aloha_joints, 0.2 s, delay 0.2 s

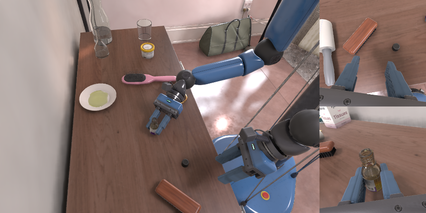R joints 21 -3 84 71 -44 97, 574 -250 838, 86 37 -35, 40 -92 1, 30. L joints -26 1 113 0 -76 163, 514 4 927, 55 -26 -79, -62 -76 -18, 50. Torso joints 705. Camera 780 81 1440, -36 -52 -78, -84 54 3
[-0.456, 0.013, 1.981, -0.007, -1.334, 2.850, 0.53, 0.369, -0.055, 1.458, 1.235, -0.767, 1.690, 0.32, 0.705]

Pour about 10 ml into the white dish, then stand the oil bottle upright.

[-0.456, 0.014, 1.979, -0.006, -1.334, 2.850, 0.53, 0.368, -0.044, 1.408, 1.275, -0.760, 1.641, 0.00, 0.705]
